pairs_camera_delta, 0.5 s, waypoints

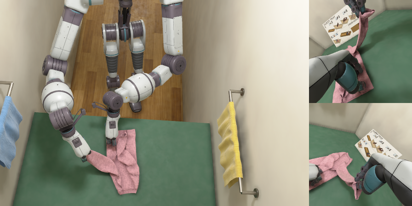R -343 246 1415, -10 46 88, 55 77 -33, 0, tips 21 43 152, 35 55 153, 6 57 153. L -246 193 1635, -11 46 88, -13 -88 45, 30, tips 21 -32 153, 30 -83 154, 6 -83 155. Base. Camera 2385, 11 -45 -88

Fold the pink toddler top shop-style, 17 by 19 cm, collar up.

R: position x=+0 y=+0 z=+0 thumb thumb_x=+3 thumb_y=+22 thumb_z=-7 index index_x=-7 index_y=-12 index_z=-6 middle middle_x=+0 middle_y=-5 middle_z=-3 | L: position x=+0 y=+0 z=+1 rotation rx=+0.0 ry=+0.1 rz=+0.0 grip=+1 thumb thumb_x=+0 thumb_y=+1 thumb_z=+0 index index_x=+0 index_y=+0 index_z=+0 middle middle_x=+0 middle_y=+1 middle_z=+0
